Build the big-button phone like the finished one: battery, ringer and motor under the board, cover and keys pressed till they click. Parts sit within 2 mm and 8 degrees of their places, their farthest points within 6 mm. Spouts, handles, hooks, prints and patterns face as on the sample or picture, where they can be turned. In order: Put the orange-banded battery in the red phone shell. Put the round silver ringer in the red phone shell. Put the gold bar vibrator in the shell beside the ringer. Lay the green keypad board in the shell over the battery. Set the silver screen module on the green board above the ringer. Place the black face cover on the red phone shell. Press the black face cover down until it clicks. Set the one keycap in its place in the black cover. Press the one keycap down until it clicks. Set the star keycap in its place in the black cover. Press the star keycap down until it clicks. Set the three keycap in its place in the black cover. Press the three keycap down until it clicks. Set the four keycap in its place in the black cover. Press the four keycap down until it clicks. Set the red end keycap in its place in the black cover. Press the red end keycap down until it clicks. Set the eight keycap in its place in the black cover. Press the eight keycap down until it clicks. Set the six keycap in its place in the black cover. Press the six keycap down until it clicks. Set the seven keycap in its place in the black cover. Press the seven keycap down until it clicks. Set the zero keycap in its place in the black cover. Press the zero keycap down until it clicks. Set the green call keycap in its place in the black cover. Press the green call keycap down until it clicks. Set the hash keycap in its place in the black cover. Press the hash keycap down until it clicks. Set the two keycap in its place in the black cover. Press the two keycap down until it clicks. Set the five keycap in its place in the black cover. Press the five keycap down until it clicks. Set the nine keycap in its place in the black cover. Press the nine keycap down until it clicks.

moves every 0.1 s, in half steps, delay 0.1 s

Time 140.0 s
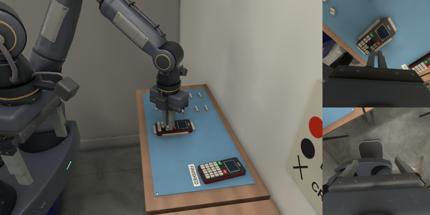C535 R441578333500600500483500402110e374506294 L500620406500600500585500447009e443513431

L502504526500426500500
L500504522500440500500
L501508514502460500500
L499512510502474500500
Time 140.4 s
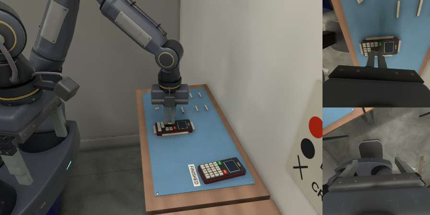C535 R441578333500600500483500402110e374506294 L501621412500600499600500500009e442513429

L500510504500488498500
hold
hold
hold
